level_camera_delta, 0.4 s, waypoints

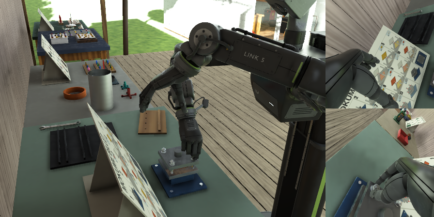R 97 517 767, 0 100 0, 24 0 -97, 6, tips 13 26 105, 13 52 106, 5 38 63, -8 34 56, -18 34 50. L 5 307 663, 0 100 0, 98 0 -20, 81, tips 13 10 103, 18 -89 104, 3 -90 105, -11 -90 102, -24 -88 86. Base. Camera 619, 0 42 91, 100 0 0

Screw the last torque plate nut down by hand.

R500500500500500500498t488502500i511498500m500500500r500500499l500500499 L500500500501500500500 B500500500
